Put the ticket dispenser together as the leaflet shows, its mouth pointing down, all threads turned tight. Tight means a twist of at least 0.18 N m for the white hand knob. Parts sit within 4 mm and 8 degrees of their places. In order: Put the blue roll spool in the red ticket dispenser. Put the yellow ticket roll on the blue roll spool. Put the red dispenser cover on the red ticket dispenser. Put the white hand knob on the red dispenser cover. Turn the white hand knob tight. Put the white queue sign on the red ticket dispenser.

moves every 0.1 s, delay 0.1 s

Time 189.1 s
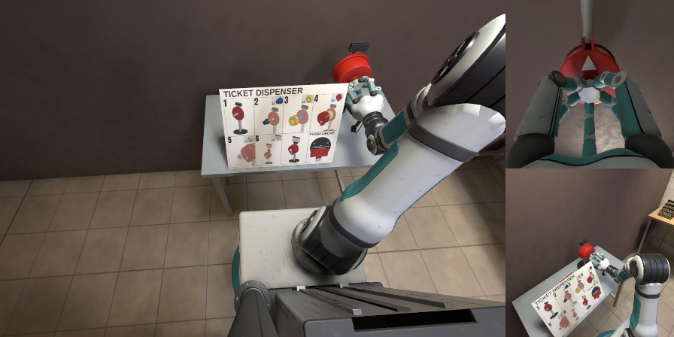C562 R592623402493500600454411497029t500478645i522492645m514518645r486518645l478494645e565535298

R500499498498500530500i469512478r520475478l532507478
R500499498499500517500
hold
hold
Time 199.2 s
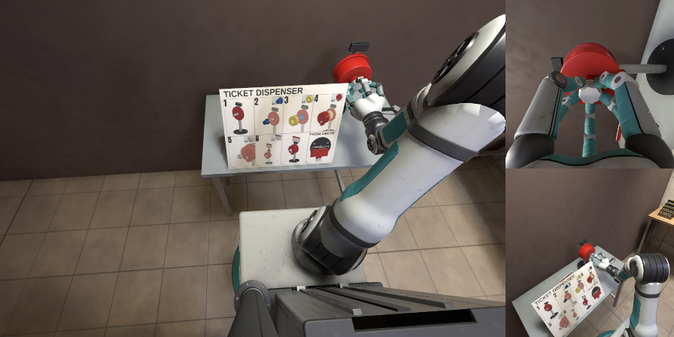C562 R592623402492500600413549494030t500477646i521493645m513519646r487519646l479493645e565535298

R499499498497500552500
R499499498497500552500
R499499498497500552500
R499499498497500552500
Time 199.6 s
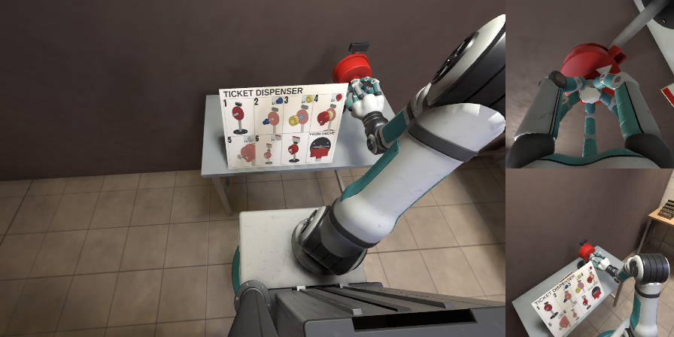C562 R592623402493500600404474493030t500477646i521493645m514519646r487519645l479493645e565535298

R499499498497500552500
R499499498496500552500
R499499498497499552500i472510481m483473479r516474480l528510481
R499499498498500545500
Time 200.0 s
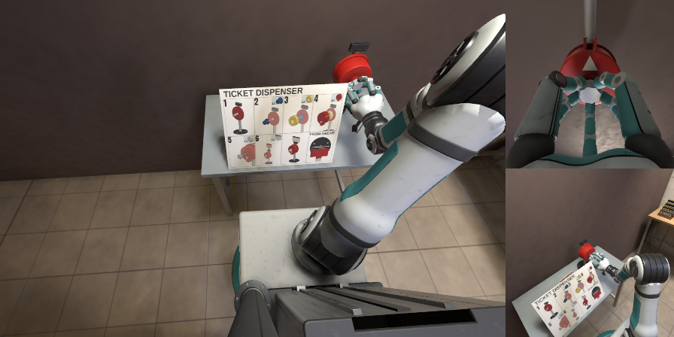C562 R592623402493500600450414497030t500477646i521493645m513519645r487519645l479493645e564535298

R499499498498500533500
R499499498499500520500
hold
R500499498500500502500
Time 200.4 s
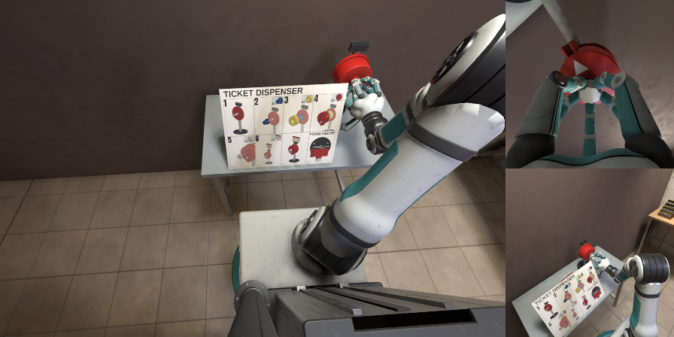C562 R592623402494500600490400499030t500477646i521493645m513519645r487519645l479493645e565535298

hold
Ri473510482m484474480l527510481
Rt500511494i486505493m492486492r508487492l514505492
R499499498500500499500t500499500i499500500m500499500r500499500l501500500
Ri501500500m500501500r500501500l499500500
R500499498500500499500
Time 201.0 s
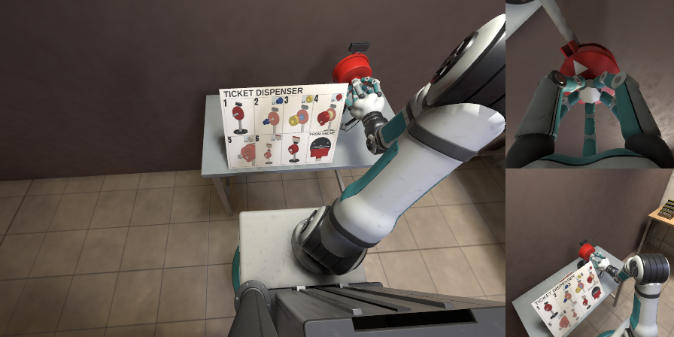C562 R592623402493500600490400499033t500475647i522492646m514520646r486520646l477492646e565535298

Rt500500499i500500499m500500499r500500499l500500499
R500499499500500499500t500499499i501500499m501500499r500501499l500500499
R500499499501500493500t500495500i505498500m503503500r497504500l495499500
R500499498501500484500t500494500i507498500m505505500r495505500l493498500
R500499499502500471500i505498501r496504501
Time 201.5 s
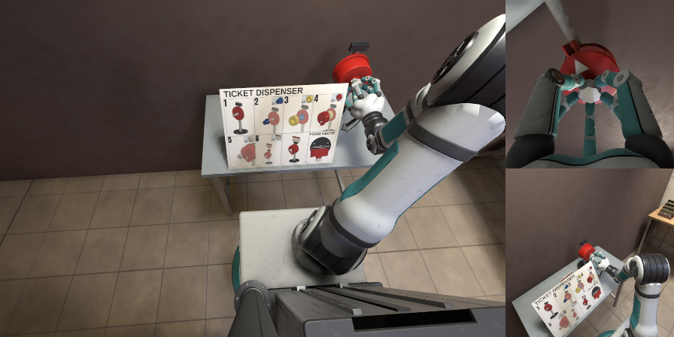C562 R592623402493500600482402499040t500471646i526491645m516523646r484523646l474492646e565535298

R500499499503500458500t500498500i503499501m502502501
R500499499503500450500l499500501
R500499499503500448500
R500499499504500448500
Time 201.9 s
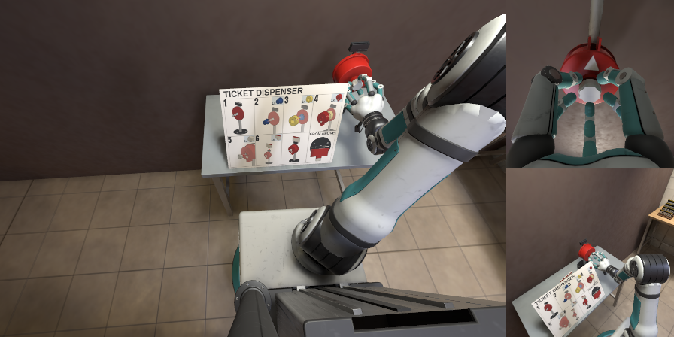C562 R592623402493500600427432495048t500468646i530490646m519526647r481526647l470490646e565535298

R500499499504500448500
R500499499503500448500
R500499499503500448500
R500499499503500448500
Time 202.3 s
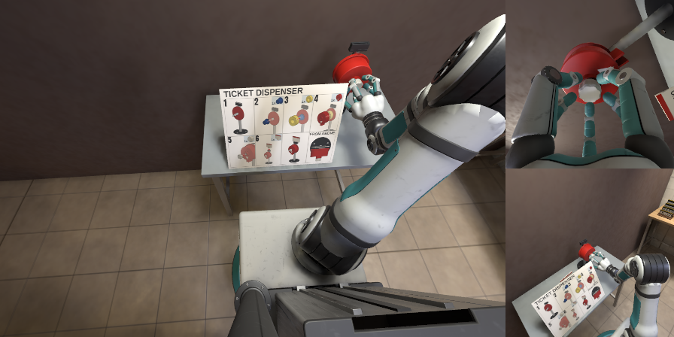C562 R592623402493500600400504493048t500468646i530490646m519526647r481526647l470490647e565535298

R500499500504500448500
R499499499504500448500
R500500499503500448500
R500499499503500448500
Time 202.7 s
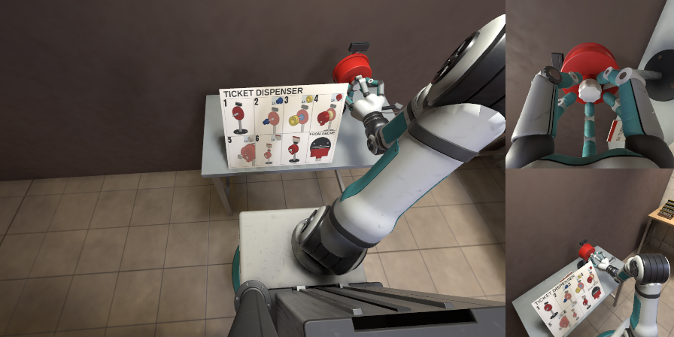C562 R592623402493500600433574495048t500468646i530490646m519526647r481526647l470490647e565535298

R500499499503500454500
R500499499503500465500
R500499500502500478500
R500499500501500490500
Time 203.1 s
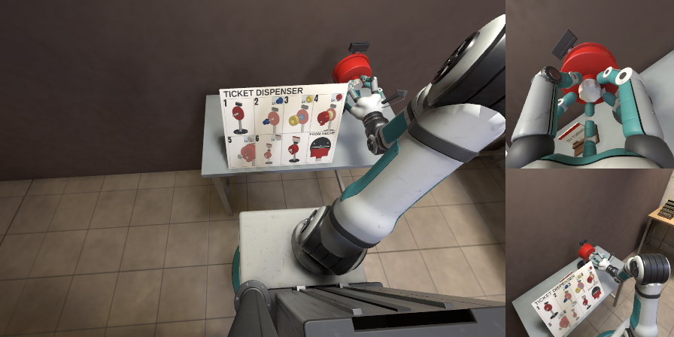C562 R592623402493500600488599499048t500468646i530490646m519526647r481526647l470490647e565535298

hold
hold
R500499499500500501500t500501500i499500500m499499500r501499500l502500500
Rt500504500i496501500m497496500r503496500l505501500
R500499499500500501500t500507500i493503500m497496500r505493500
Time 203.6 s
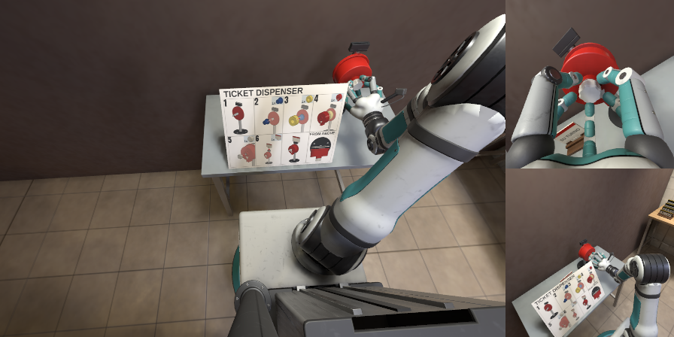C562 R592622402493500600492600499047t500469646i530490646m518525647r482525647l471490647e565535298

R500499499500500502500t500507500i496502500m497496500r503496500l505502500
Ri495502500m497495500r503496500l505502500
R500499499500500503500t500504500i495501500m497496500r500499500l505502500
R500500499499500510500t500504498i493502497m495494496r505493496l507502496
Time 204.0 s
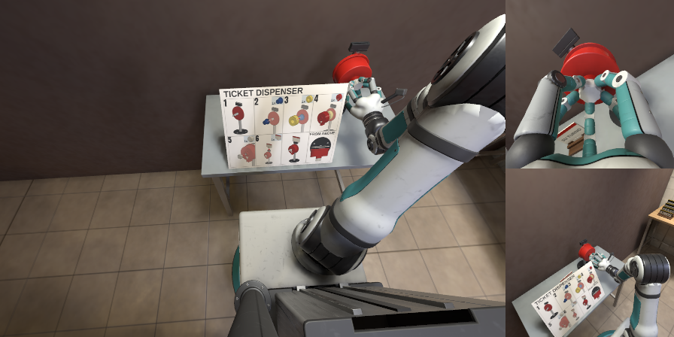C562 R592622402493500600490599499035t500475647i524492647m515521647r485521647l477492647e565535298

R500500499499500520500t500514492i480507488m488483488r513481487l519506488
R500499499498500534500t500522486i470510479m482475479r520473478l529509479
R500499498497500546500l529509480
R500499498497500550500t500522487i470512478m481475479r520473478l530509479
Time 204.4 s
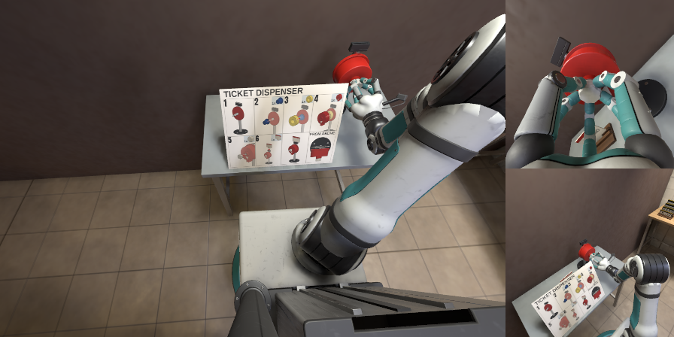C562 R592622402493500600453588497030t500478645i522491646m514518645r486519645l479494645e565535298

R500499498497500551500t500522487i470513478m480475479l531508479
R500500498497500552500t500522486m480475478r520472477
R500500498497500552500
R500499498496500551500
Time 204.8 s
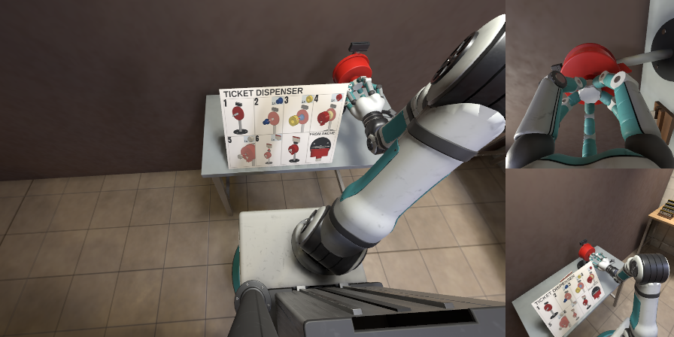C562 R592623402493499600405530493030t500478645i521492645m514518645r486519645l479494645e565535298

R499499497496499551500
R499500497497500552500i470515478m478476479r518472478l531505479
R499500497497500552500
R499499497497500552500
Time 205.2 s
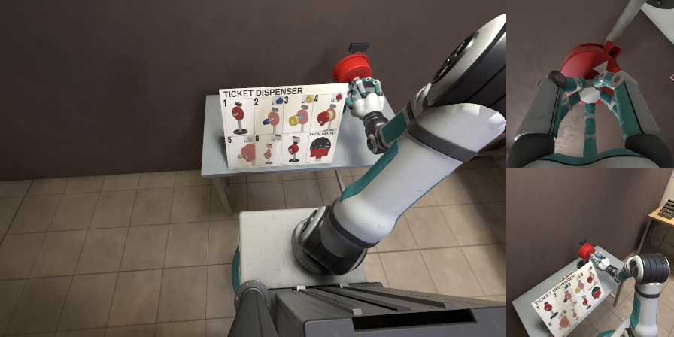C562 R592623402493500600415447494029t500478645i521491645m515517645r487519645l479495645e565535298

R499499497497500550500i470516477l531505479
R499499497498500540500
R499499497498500528500i471519477m476478478r516471478l532502479
R499499497499500516500i472521476m473479478r513470478l532499479
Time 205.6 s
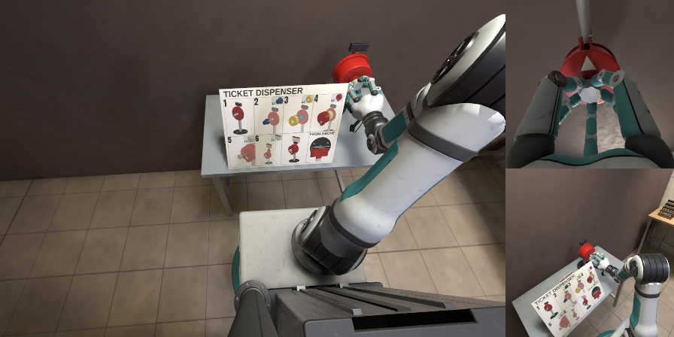C562 R592623402493500600455411497029t500478645i520487645m518515645r491521645l479498645e565535298

Ri472523476m472480478r511469478l532496479
hold
Ri472525476m471481478r511468478l533495479
Rt500518489i476520482m477485484r509474484l526496486
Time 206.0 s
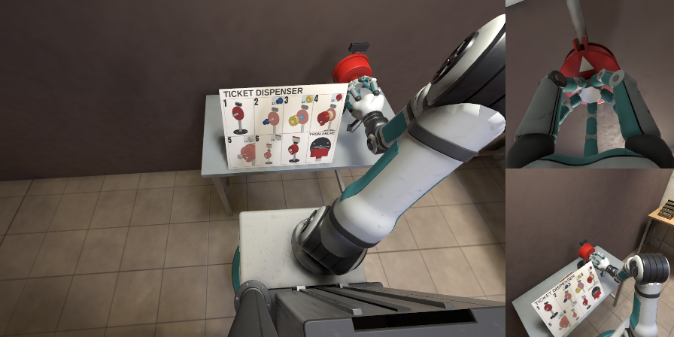C562 R592623402493500600462407497029t500478645i521488645m518515645r491520645l479497645e565535298

Rt500510496i487516492m482490491r505480490l512492496
Rt500485507i519505506m497511504r488503505l480488508
Rt500454508i568482500m518534508r476527508l441478504
Rt500439502i588475484m533550503r463547503l413470483
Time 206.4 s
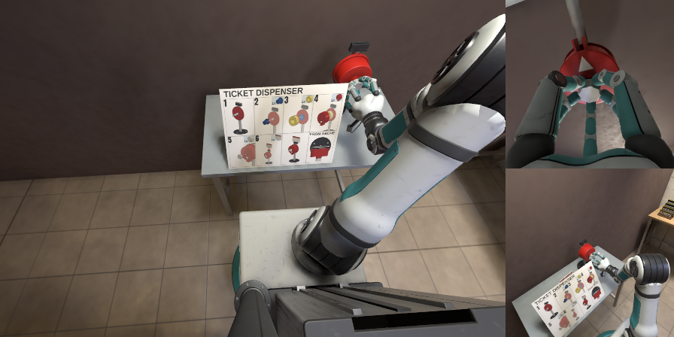C562 R592622402493500600463407497038t500470649i529491649m516520647r485521648l470490650e565535298

R500500500t500451495i569476478m530540499
Rt500475493m518524495r482525495
Rt500490497i513496489m510514495r490514495l486495489
Rr494508496
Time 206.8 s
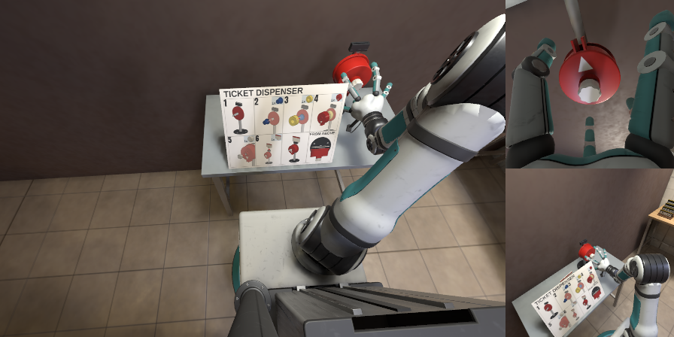C562 R592623402493500600464407497151t500412647i609464632m548566649r452566650l391465633e565535298

Rt500498500
R500499498t500505500m500501499r499501499
R504498496t500510499m497497499r502497499
R508495493t500511499m495494500r505494500
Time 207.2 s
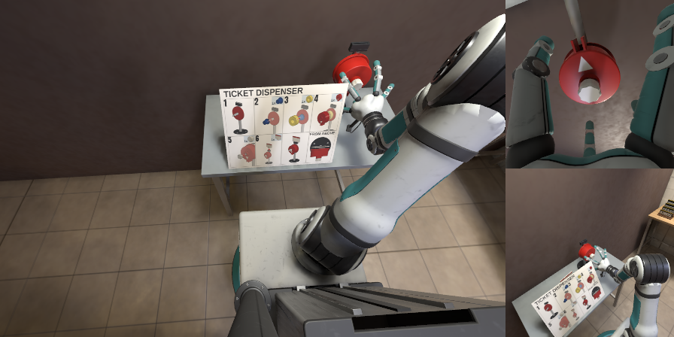C562 R592623401493500600464407497158t500413648i613463629m552571647r448572647l388463630e565535298

R511489492498501499500t500510499m495492500r506492500
R513484493495502497500t500508500m494492500r506492500
R511477498492505495500t500506500m494491500r506492500
R508471504489507493500t500504500m494492500r506491500
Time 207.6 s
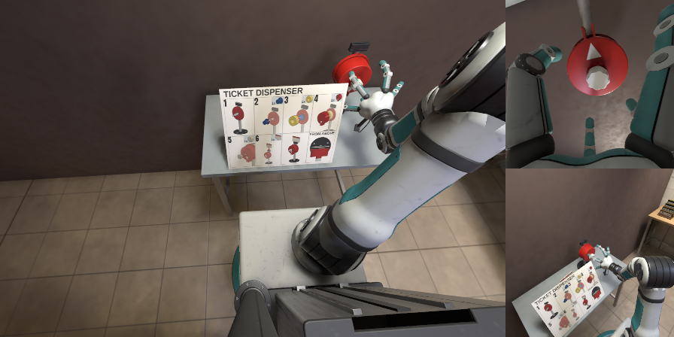C562 R597618399496505600461408503135t500426647i613463629m545562647r455562647l388463630e562533293

R503466509487509492500t500504500m494491500r506491500
R500465512486510491500t500505500m494491500r506491500
R496467513486511492500t500507500m494491500r507491500
R493470513486511494500t500508500m494491500r507491500
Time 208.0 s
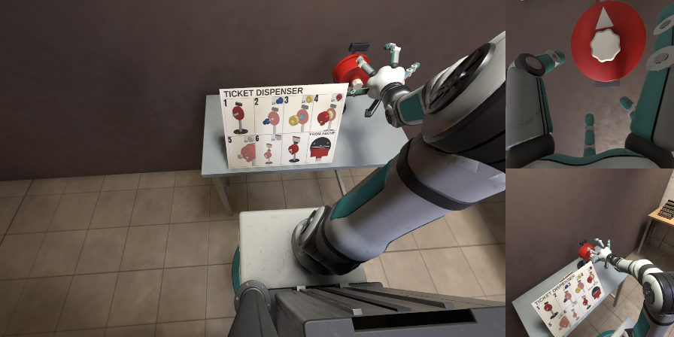C562 R599604404511524597452416526114t500432647i613463629m537551647r463551647l388463630e549527278

R489473513487512497500t500508500m493491500r507491500
R485477513487513501500t500508500m493491500r507491500
R477483512486513507500t500508500m493491500r507491500
R471489512486513511500t500508500m493491500r507490500
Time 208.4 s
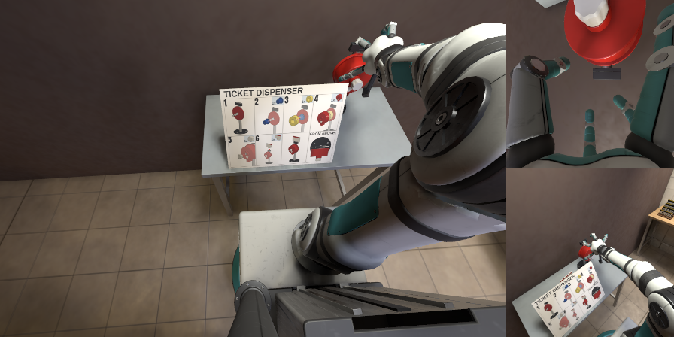C562 R592593410529545585460425553086t500443647i613463629m529539647r472539647l388463630e541526269

R466497512486514515500t500509500m493490500r507490500
R461506513485515519500t500510500m493490500r507490500
R455516513483515522500t500511500m496495500r503495500
R452525511481514522500t500511500m497496500r502496500
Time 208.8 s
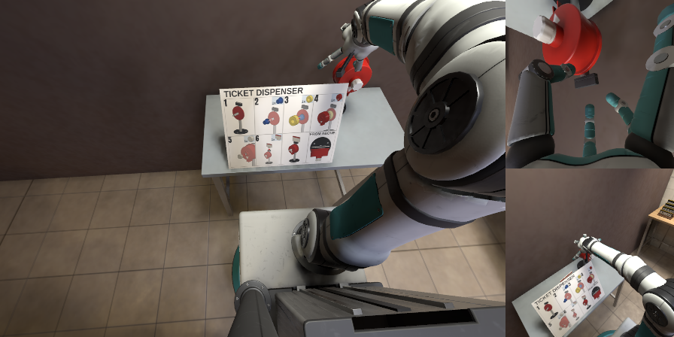C562 R575595415530570565494434575060t500456647i613463629m521529647r479528647l388463630e542526277

R452534509480512520500t500511500
R455540506479509518500t500503499i499500501m497496499r503496499
R458544503478503515500t500510496i497501503m493491496r507491496l503501503
R462547501478497511500t500503500i500500501m500500499r500501500l500500499
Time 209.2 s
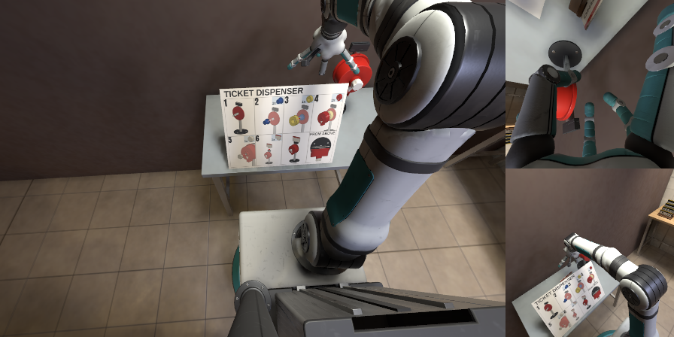C562 R556610417518590539519458589050t500464646i612463629m519525647r481525647l388463630e542529291

R466548499479489507500m502503501r498503501
R470547497480483506500t500498502
R477540495484479504500l498499498
R483532495488479503500l498499498
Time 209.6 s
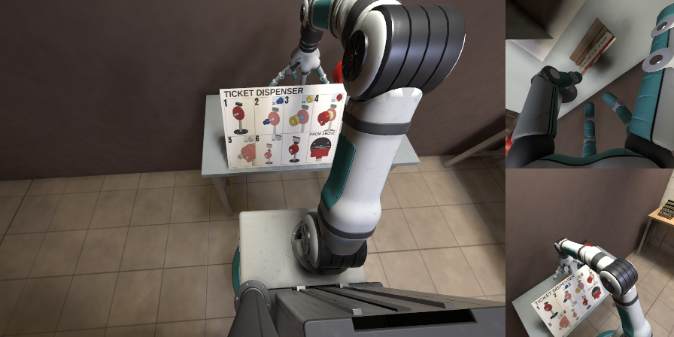C562 R541631416504599510504489599049t500467647i613463629m519526647r481526647l391464633e540537310

R490521495492484502500
R495512497495490502500l496499496
R499505498498495501500
hold
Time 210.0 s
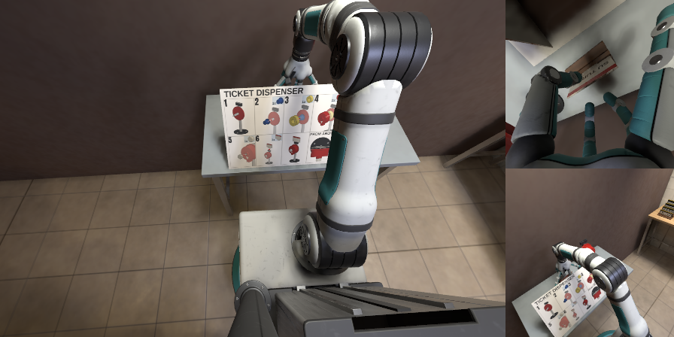C562 R536640414500600500483500598050t500467647i613463629m519527647r481526647l391464633e539542318

Rl497499498
hold
Rl497499497
hold
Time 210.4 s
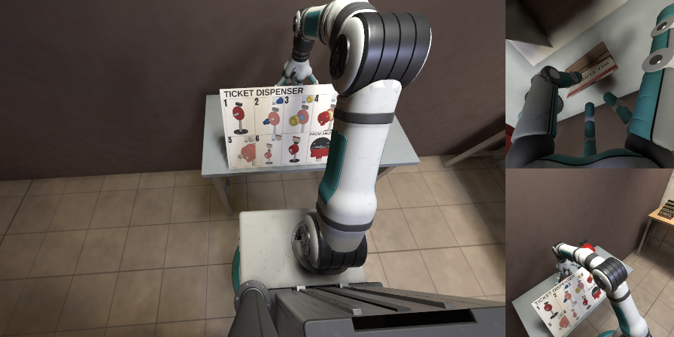C562 R536640414500600500482500598050t500467647i613463629m519527647r481526647l389464631e539542318

hold
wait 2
R502504500t500504500m498497500r502497500
R502510500500501500500t500505500m497495500r503496500
R502517500t500505500m497495500r503496500
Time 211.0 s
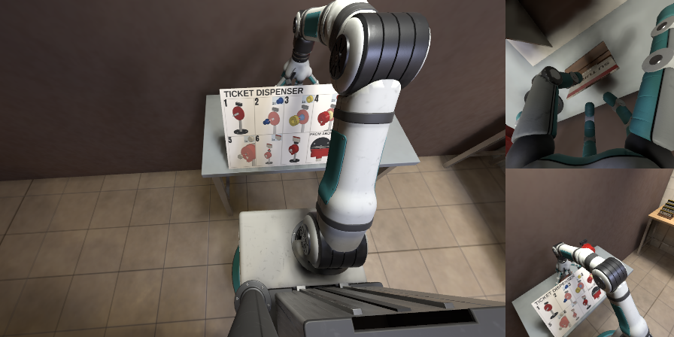C562 R537641414500600500482500598046t500469647i613463629m518525647r481525647l388463629e539543318

R501521500501501500500t500505500m497495500r503496500
R501517499t500505500m496495500r503496500
R501510499t500505500m496495500r503496500
R501504499t500505500m496495500r503495500
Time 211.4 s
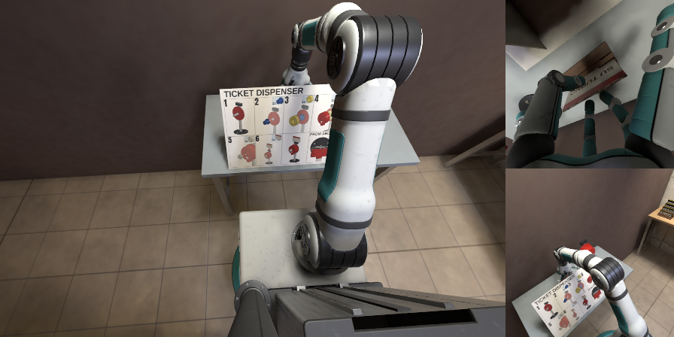C562 R537649414501600500484500599033t500476647i613463629m514519647r485521647l388463629e539544321

Rt500505500m496495500r503495500
Rt500505500m496495500r504495500
Rt500505500m496495499r504495499
Rt500505500m496495499r504495499
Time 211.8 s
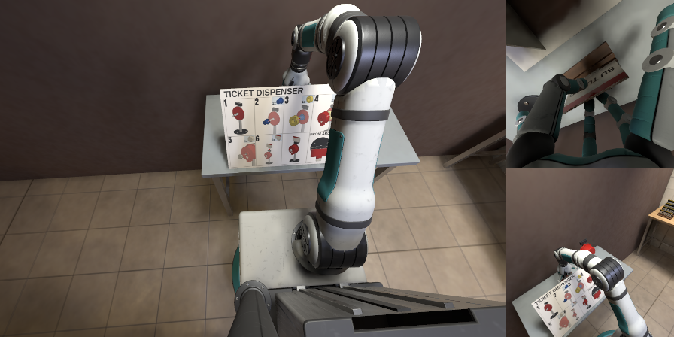C562 R537650414501600501484499599020t500482647i613463629m510514647r489515647l388463629e539545321

Rt500505500m496495500r503495500
Rt500505500m497496500r503496500
Rt500505500m497495500r503496500
Rt500505500m496494502r504496500
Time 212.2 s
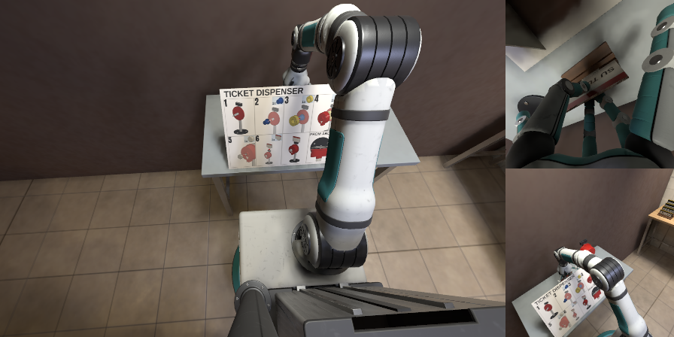C562 R537650414501600501484499599008t500488647i613463629m506509647r492510647l388463629e539545321

Rt500505500m495494502r504495500
Rt500500499m498498498r505494502
Rt500504497m494494495r505495498
Rt500509494i497501503m492490493r506494492l504501503
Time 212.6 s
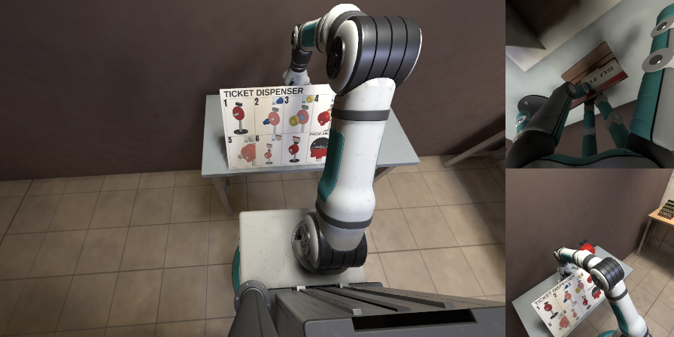C562 R537650414501600501484499599004t500489648i613463629m506507651r493508651l388463629e539545321

Rt500514493i494502505m490488492r508491489l506502505
Rt500513492i494502505m489487491l506502505
R501497499i494502505l506502505
R501494499t500512493i494502505l506502505
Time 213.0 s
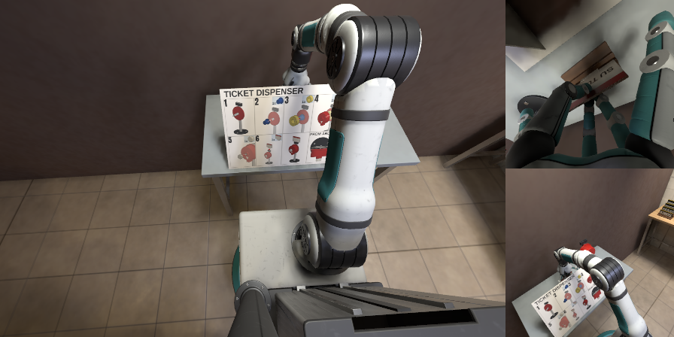C562 R537650414500600501484499599001t500491646i607465634m505506650r494507647l393465634e539545321

R500490499i494502505m490487491l506502504
R500486499i494502504l506502504
R501482500500503501500l506502504
R501479501500505501500i497501502l506502504
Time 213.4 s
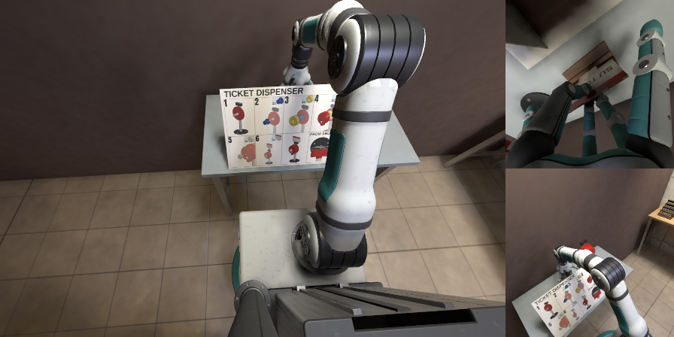C562 R537645414500600501484499599001t500491647i600467640m505506650r494507647l400467639e539544320

R501478502500506501500i496502503l507502504
R501479501499505501500
R501482500499501500500i498501501l504502502
R501486498500497499500l504502502
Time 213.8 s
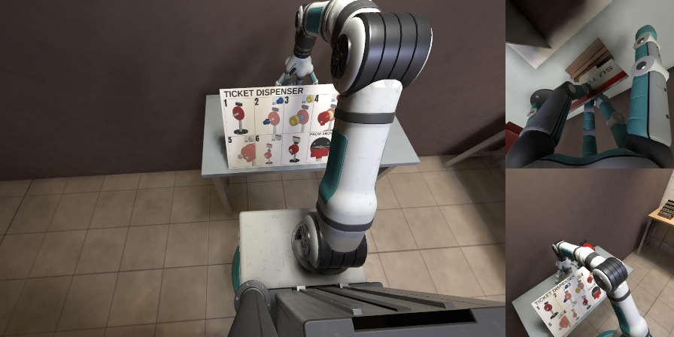C562 R537637415499600500492500600001t500492647i596469643m505506650r494507647l407470644e540543318

R500491497501495499500
R500496496500494500500i498500501
R501498498500496500500
R501499499
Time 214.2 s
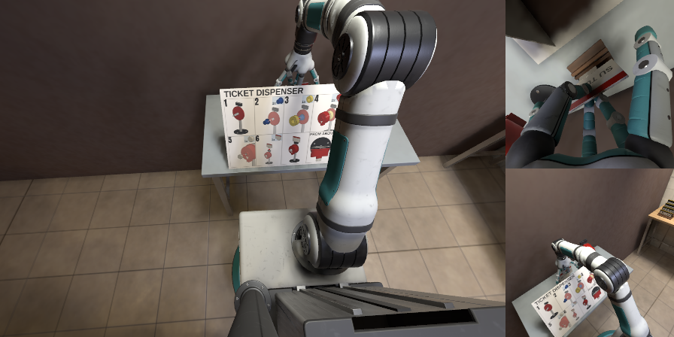C562 R537634414500600500484500599001t500492647i594469643m505506650r494507647l411471645e539541317

hold
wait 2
R501497499
R501493499e500495501
R501487499t500511493i499501500m490486490r509491492e500489501
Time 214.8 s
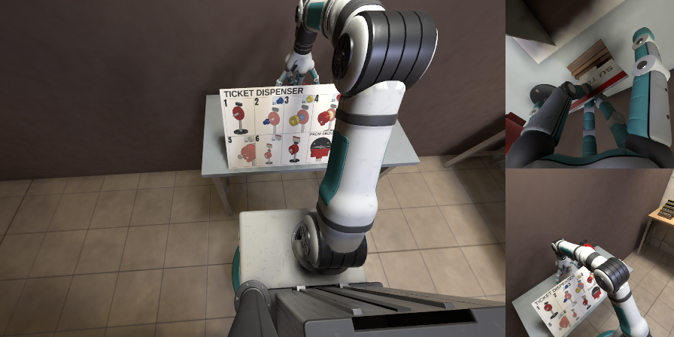C562 R537633414500600500484500599001t500492647i594469644m505506650r494507647l411471645e539541316

R501483499e500484501
R501480499e500482501
R501476499t500511494i497501501m490486491e500480501
R501474499e500479500
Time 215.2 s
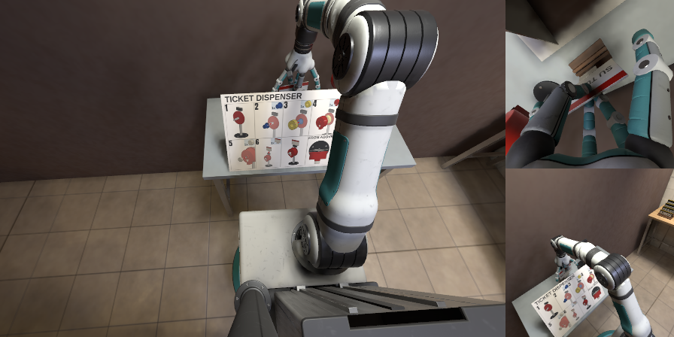C562 R537633414500600500484500599001t500491646i592470644m505506650r494507647l411471645e539540316

R501475499e500479500
R501478499e500480501
R501479499e500480501
R501479499e500480501
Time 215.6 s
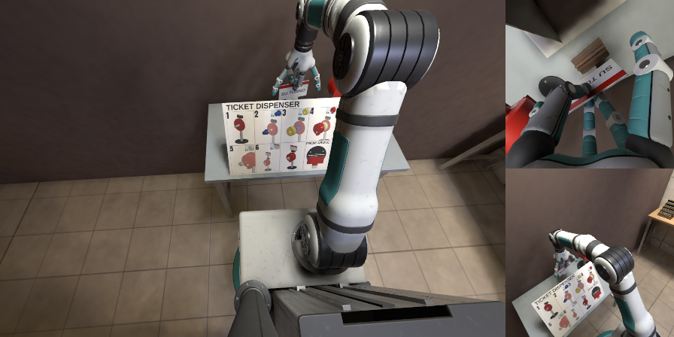C562 R537632414500600500484500599001t500491647i590471645m505505650r494506647l411471645e540541316

R500478499e500480501
R500478499e500480501
R501479499e500480501
R501478499e500480501
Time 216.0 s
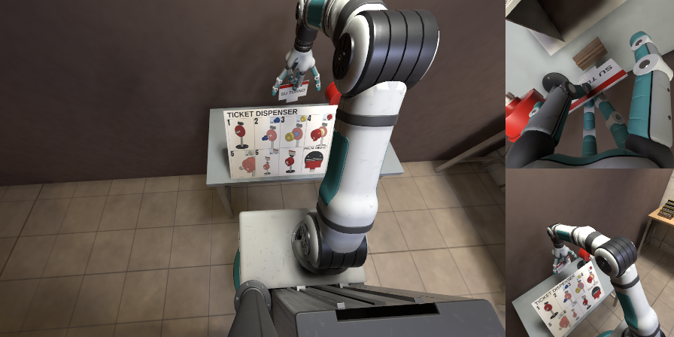C562 R537632414500600500484500599001t500491647i590471645m505505650r494506647l411471645e539541316

R501479499e500480501
R501478499e500480501
R501479499e500480501
R501478499e500480501
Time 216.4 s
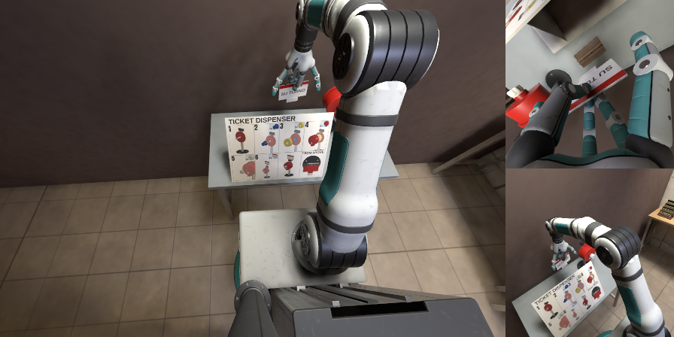C562 R537632414500600500484500599001t500491647i590471645m505505650r494506647l411471645e539541316

R501478499m490486490r508492494e500480501
R501480499e500480501
R501479498e500480501
R501478498e500480501
